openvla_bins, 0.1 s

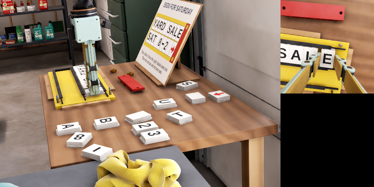R -162 -27 1490, 9 95 30, 25 27 -93, 43. Camera 456, -9 -95 -30

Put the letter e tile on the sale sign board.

128 128 128 128 128 128 49
